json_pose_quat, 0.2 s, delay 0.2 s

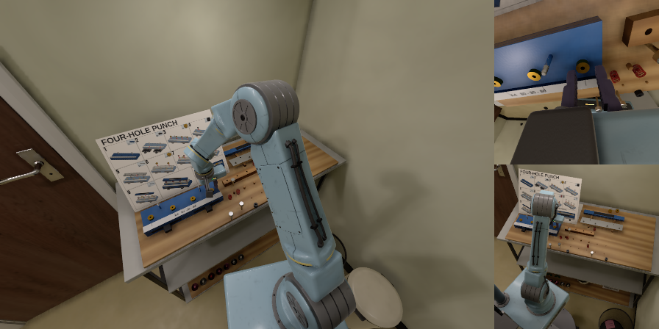R 478 233 68, 0 0 -100, 33 -94 0, 26. Head -12 45. Camera 20 168 642, 69 -14 -71, -20 -98 0
{"arm": {"position": [0.478, 0.233, 0.068], "rotation": [0.002, -0.986, -0.167, 0.000], "gripper": 0.026}, "head": [-0.203, 0.785]}

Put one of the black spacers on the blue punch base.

{"arm": {"position": [0.478, 0.151, 0.083], "rotation": [0.003, -0.986, -0.168, 0.001]}, "head": [-0.202, 0.786]}
